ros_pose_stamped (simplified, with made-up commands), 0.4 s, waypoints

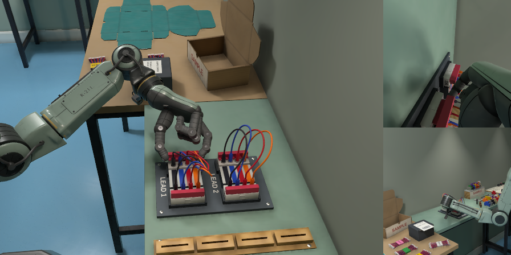R 559 81 51, -2 -84 -54, 100 -2 0, 42, tips 18 14 144, 19 96 142, 8 54 76, -13 52 67. Base. Camera 516 -525 633, 8 77 -64, 100 -9 1
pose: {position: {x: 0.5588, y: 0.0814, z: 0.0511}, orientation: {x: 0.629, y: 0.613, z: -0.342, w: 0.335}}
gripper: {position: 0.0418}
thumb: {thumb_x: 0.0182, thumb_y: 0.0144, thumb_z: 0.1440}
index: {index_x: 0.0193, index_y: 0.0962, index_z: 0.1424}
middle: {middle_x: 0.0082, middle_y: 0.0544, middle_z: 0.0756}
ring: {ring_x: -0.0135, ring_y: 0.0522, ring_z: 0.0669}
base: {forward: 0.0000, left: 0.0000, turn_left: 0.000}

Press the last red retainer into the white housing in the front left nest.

pose: {position: {x: 0.5598, y: 0.0811, z: 0.0555}, orientation: {x: 0.635, y: 0.626, z: -0.324, w: 0.317}}
gripper: {position: 0.0265}
thumb: {thumb_x: 0.0252, thumb_y: 0.0444, thumb_z: 0.1380}
index: {index_x: 0.0233, index_y: 0.0697, index_z: 0.1358}
middle: {middle_x: 0.0082, middle_y: 0.0536, middle_z: 0.0761}
ring: {ring_x: -0.0135, ring_y: 0.0522, ring_z: 0.0668}
base: {forward: -0.0002, left: 0.0000, turn_left: 0.000}
